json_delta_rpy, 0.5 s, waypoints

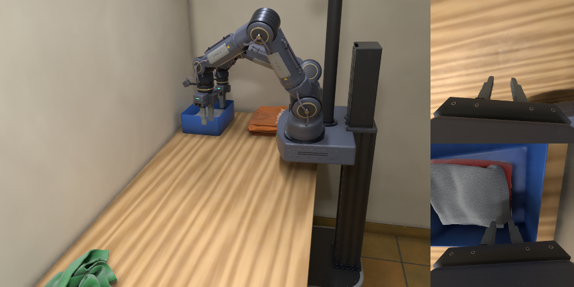R 525 -414 101, 0 9 -100, -8 -99 -9, 27. L 444 199 252, 0 0 -100, -34 -94 0, 37. Base. Camera 41 1597 809, 24 -88 -41, -97 -24 -5

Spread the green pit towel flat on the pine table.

{"right": {"position": {"x": 0.8, "y": -0.9, "z": 8.0}, "rotation": {"roll": 0.0, "pitch": 0.0, "yaw": -0.1}}, "left": {"position": {"x": 0.1, "y": 0.2, "z": -0.1}, "rotation": {"roll": -0.1, "pitch": 0.0, "yaw": 0.0}}, "base": {"forward": -0.3, "left": 0.3, "turn_left": 0.0}}
